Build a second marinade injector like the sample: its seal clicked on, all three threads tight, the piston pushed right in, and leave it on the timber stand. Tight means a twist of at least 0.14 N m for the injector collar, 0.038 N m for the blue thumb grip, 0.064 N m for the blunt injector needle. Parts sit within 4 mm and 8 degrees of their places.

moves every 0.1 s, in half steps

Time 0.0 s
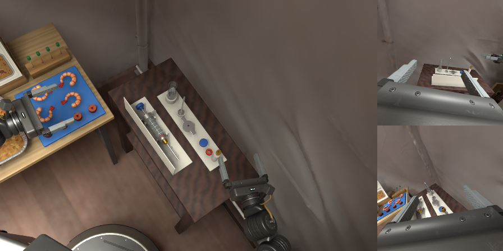C569 R566759323480517597597514518110e556789221 L434743357585511551551505414110e333765285

hold
R500494500 L500494500
R500480500e502482501 L500480500e499480502
R500464500e500464500 L500464500e500464500
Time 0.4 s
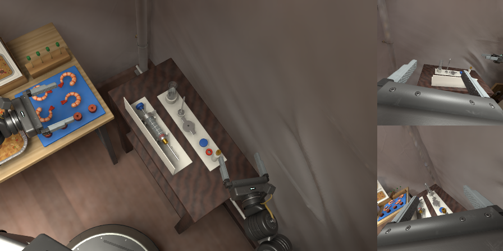C569 R566756324480517596597514518110e557788221 L434740357585511551551505414110e333763285

R501456498e498456499 L500456500e501456498
R499462497e497458498 L499460497e502460497
R500472500e497468498 L501472498e502470497
hold
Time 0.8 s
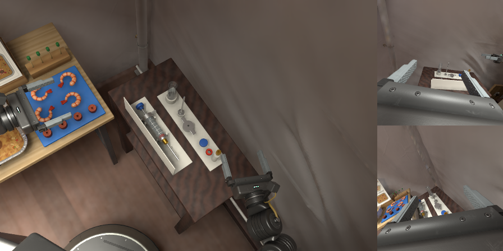C569 R566748323480517597597514518110e556779221 L434733356585511551551505414110e333755285

hold
hold
hold
hold
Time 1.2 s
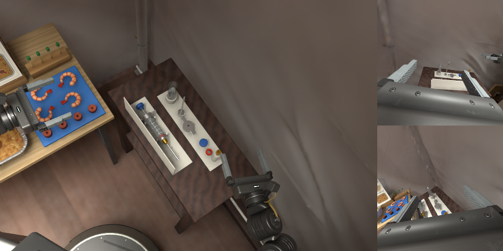C569 R566749323480517596597514518110e556779221 L434733357585511551551505414110e333755285

R473492526491500495500e532484512 L524510491493512512500
R443484557482498491500e565464536 L547520479486522524500
R421480581476498490500e586440574 L557526478483526532500
R410478593469498489500e600410613 L558530476482528534500
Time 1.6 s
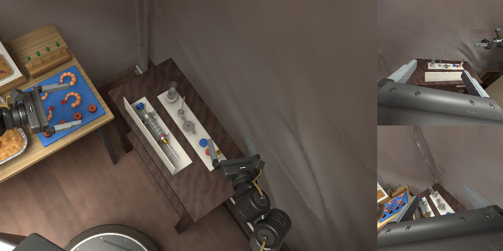C569 R553745336480531593598511517110e567772229 L444737353588530536537504407110e334747298

R405478593468498488500e592384643 L555528474484528535500
R406474591468498488500e566362663 L553526473487528534500
R408476587469496486500e533346667 L550524474491528534500
R408472587469496486500e504334661 L550524474493528535500e571444596
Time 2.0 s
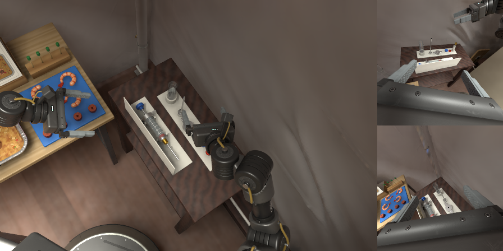C569 R534741356482553583598505517110e581745261 L455743347583553515516503401110e345738319

R407474589468496488500e473328651 L550524474492526537500e573428592
R406472591468496488500e446324638 L550524474494528538500e581422588
R414474582469496489500e432338611 L552524475496528537500e590422579
R426474570474496489500e424358585 L552524475498528538500e595420571
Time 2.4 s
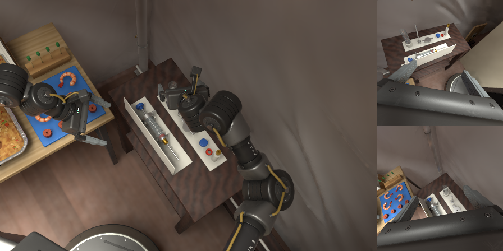C569 R516736374486571569598501519110e572711289 L466749342567574498496501400110e362723337

R448480548481496493500e436396553 L549522476503528539500e601418560
R467486532489498496500e456428532 L549520476504528537500e606416549
R485492514e477460514 L542516481505522531500e587428533
L529512487504514521500e565444520
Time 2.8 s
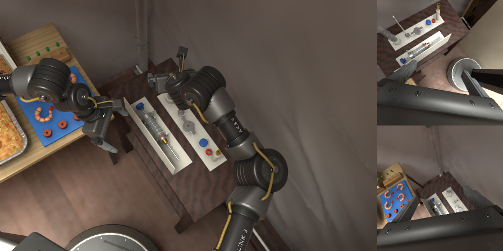C569 R510733380487576563598500520110e562695297 L475753337546588490478500402110e383707347

R497498501 L514506492503508511500e536466510
hold
hold
L500500500500500500500
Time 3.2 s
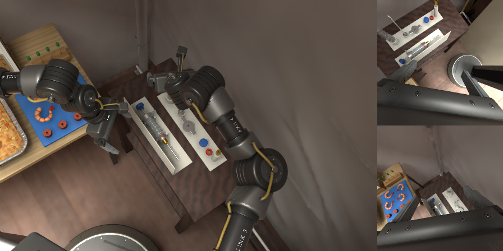C569 R509733380487576564598500520110e562695297 L476753337543589490476500403110e388703348

hold
B500500506
B500500517
B500500532
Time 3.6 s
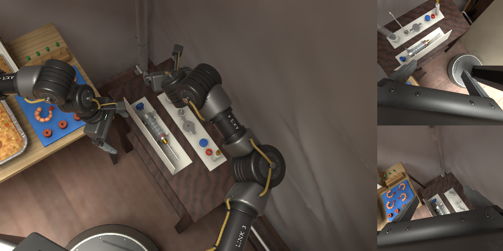C569 R504733382485576563597500524110e560695299 L473753338543590491479500402110e385703347

L493500500 B501500546
R493500500 B501500557
R495500501 B501500565
B501500570
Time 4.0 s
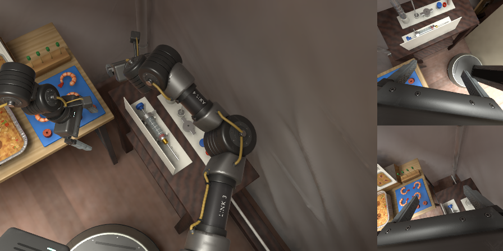C569 R473734389474576559591500541110e545695316 L450754340544590499497500400110e364703334

R498498499 L498498499 B501500573
B501500571
B501500569
B501500561
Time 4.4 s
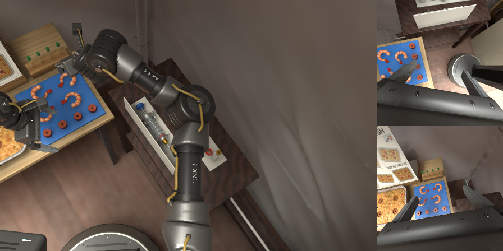C569 R436734390462576552581500559110e521695334 L423753337544589508518500402110e341703313

L503500499 B500500551
R505498499 B500500539
L505498499 B500500525
B501500511
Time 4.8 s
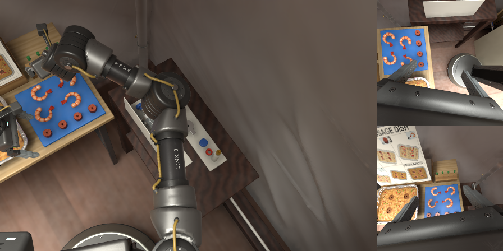C569 R418733387457576548574500567110e506695342 L411753333543589513529500404110e330703298

R505500503 L505500503 B506500501
R505502503 B517500498
B530500497
B541500497
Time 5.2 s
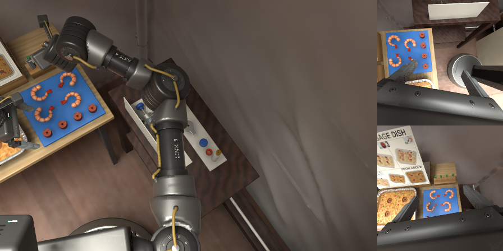C569 R418733396457576549574500567110e505695349 L411753342543590513528501404110e329703305

R498506508498500499500 B550500496
B557500495
B560500495
B560500495
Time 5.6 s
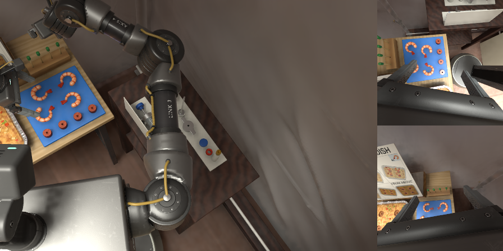C569 R415733421457576549575500566110e502695372 L407753367543590512527500404110e325703330

B557500495
B551500495
L500498496 B543500496
B533500497
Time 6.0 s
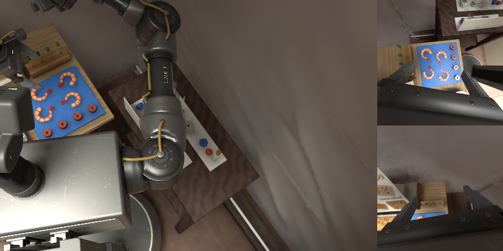C569 R413734443458577549576500565110e500695393 L405754389543590511526500403110e323703354

B520500499
B508500499
B501500494
B498500483
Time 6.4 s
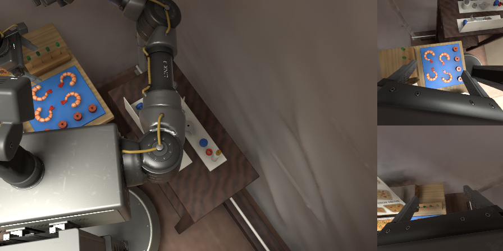C569 R415733446459576550577500564110e500695398 L406753392543589511524500403110e322703360

B498500470
R507502504 B497500459
L505502503 B497500450
L504500500 B496500441
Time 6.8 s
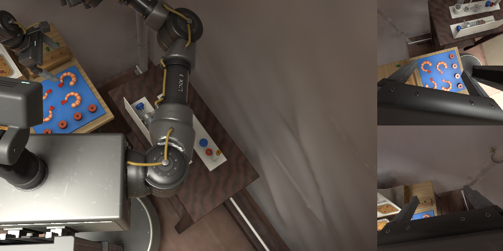C569 R439734447466576555585500553110e514695389 L423754395544589505511500401110e333703373

B496500433
B496500429
R503500499 L503498499 B496500425
B495500423
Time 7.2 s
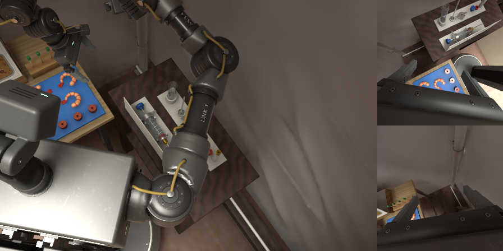C569 R477734442479576561594500533110e537695369 L450753395544589495489500401110e357703392

B495500422
B495500425
B496500429
B496500435
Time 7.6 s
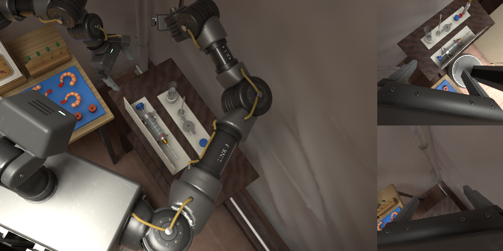C569 R514733427493576564599500511110e556695343 L477753388542590485467500406110e386703406

B497500443
L497500501 B497500451
R497498501 B498500460
R497498501 B498500472
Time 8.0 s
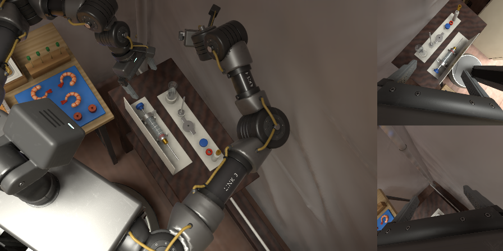C569 R535733415502576565600500497110e566695323 L492753381540590480454500411110e407703412

L497500501 B499500484
R495500504
L496500502
hold
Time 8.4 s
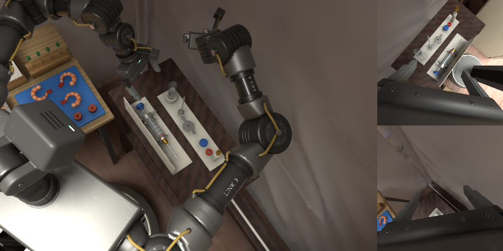C569 R537733414503576565600500495110e567695320 L494753380539590479452500412110e411703413

hold
hold
hold
hold
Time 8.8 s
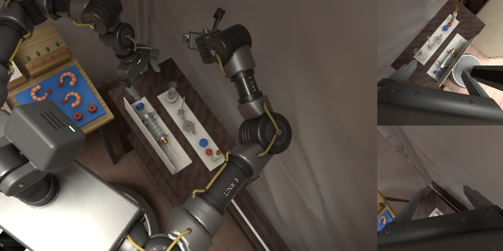C569 R537733414503576565600500495110e567694320 L494753380539590479452500412110e411703413

R515504463497508501500e524480479 Le500498500
R533510424493516500500e545460459 L504502498500500500460
R549514390490522501500e559438440 L528510480498504496460e515498498
R556518371487526502500e559424428 L556522461495506492460e534494494
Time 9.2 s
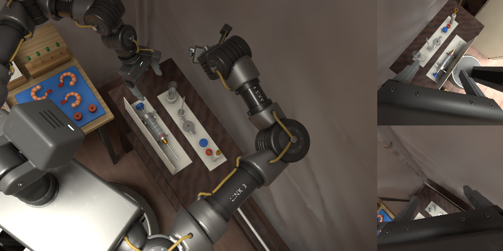C569 R543736397511579560599500483110e574687312 L497755377541588477451500413090e412702413

R561520362486528503500e554416421 L578534447494510487460e551506489
R560520364485528505500e544412419 L594542440492512486460
R559520365485528505500e535414418 L601544437490512485462e574560470
R559520363485528505500e527418416 L603546433491512483500
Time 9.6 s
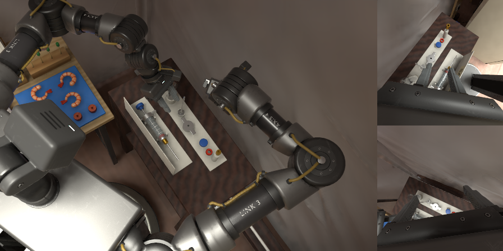C569 R556740368519585550593500464110e584670295 L517764365546583468444500417033e426708408

R557520362485528505500e525436415 L601544432490512482500
R555518365485526505500e525456415 L598548433490512485500
R551516379487524506500e523470418 L593558437491510488500
R542514399490520506500e520486428 L585570443493508489500
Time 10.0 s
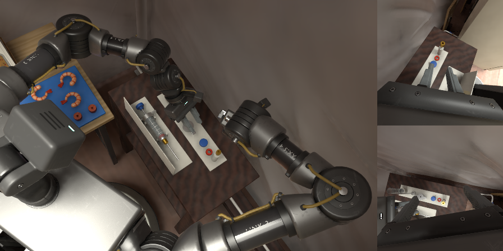C569 R567744342524589539585500448110e589660277 L537775351550576458437500422031e441720399

R529512429492516505500e516498446 L572588454493504491500
R517506456493510503500 L557596467
R507502481 L539590477499500497500
L528576484
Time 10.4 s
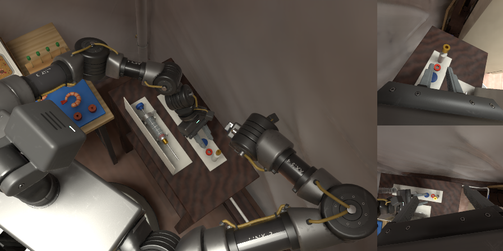C569 R570745334524591534582500443110e592660269 L548794344552573456435499424031e451730387

L518554490
L511534493
L505516496
hold
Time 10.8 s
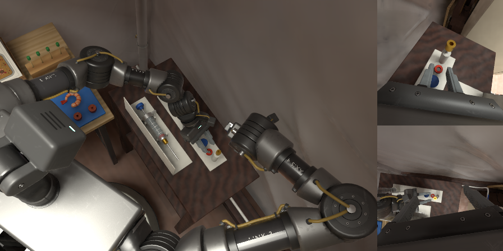C569 R570745334524591534582500443110e591660269 L550800343552573456436500424031e454734382

L500500500
hold
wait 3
L507516497
L511532493
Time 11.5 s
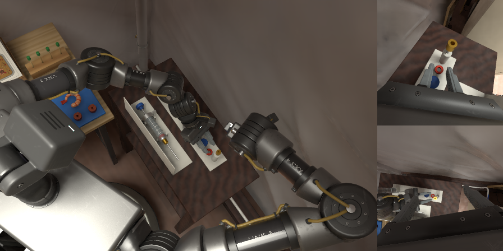C569 R570745334524591534582500443110e591660269 L551802342552573456436500424031e455734381

L512534491
L509524493
L506516494
L504512498
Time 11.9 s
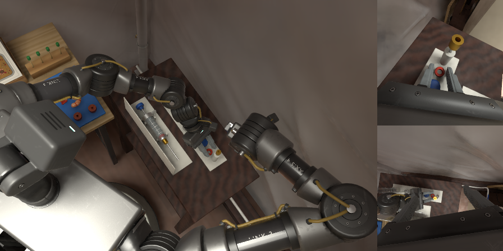C569 R570745334524591534582500443110e591660269 L553807341552573456436500424031e457737377

L504506498
L501502498500500500469
hold
hold
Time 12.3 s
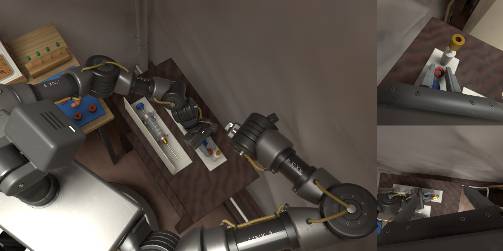C569 R570745334524591534582500443110e591660269 L553808340552573456436500424025e458737376

hold
L499494502
L499470502
L499444502500498500500
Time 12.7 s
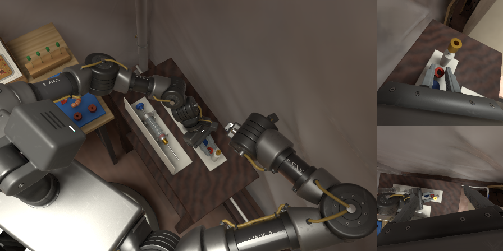C569 R570745334524591534582500443110e592660269 L553804341552573456436500423025e457736378

L495436509500486500500
L490440520500474500500
L483450529500462500500
L480456537500452500500
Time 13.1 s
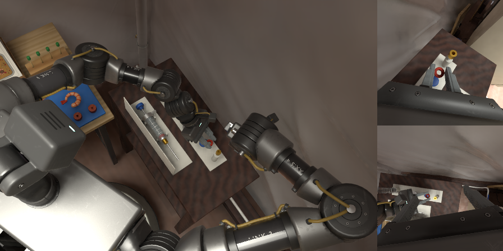C569 R570745334524591534582500443110e592660269 L550792345560573469454500411025e451734385

L479462539500446500500
L476462540500446500500
L476462540501446498500e473514510
L475462541501446498500
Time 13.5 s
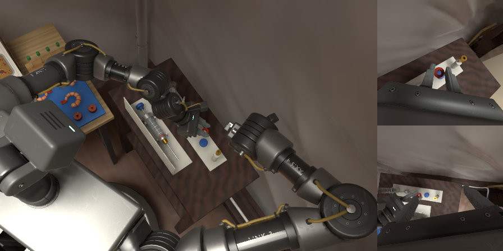C569 R570745334524591534582500443110e592660269 L545784354568573495492500400025e443736389

L474464540500446500500
L474464540499448502500
L474464540501446503500
L475464538501448503500
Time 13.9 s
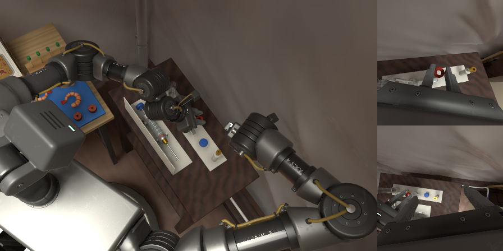C569 R570745334524591534582500443110e591660269 L540776363565573520531499405025e444736389

L478466533502454501500e551468481
L482470526502458501500e564414498
L479472527501460503500e574340512
L470472538500456504500e577300504
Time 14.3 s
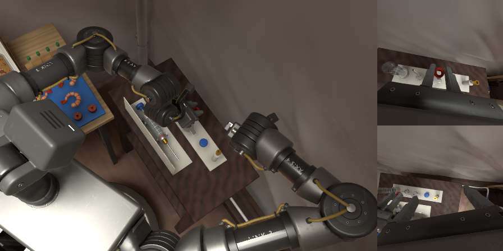C569 R570745334524591534582500443110e592660269 L535769369557572539558499418025e456719388

L459476553500454504500e560318485
L457490556500466504500e527376490
L462502552501482503500e500428504
L470508543e487460513
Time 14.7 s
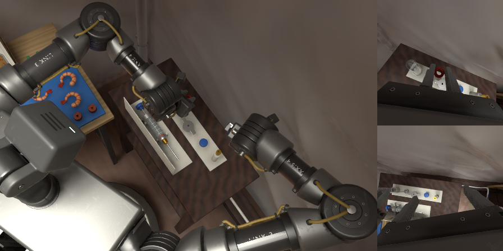C569 R570745334524591534582500443110e592660269 L528768379547573550573500432025e462692388

L481508528e486480512
L490504513
hold
hold
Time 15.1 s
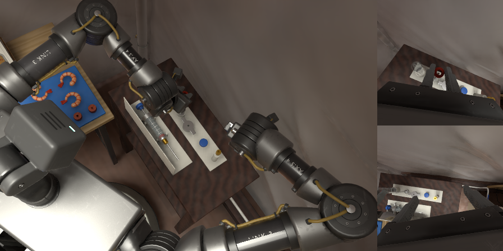C569 R570745334524591534582500443110e591660269 L526768382547573550573500432025e460689390

hold
hold
hold
hold
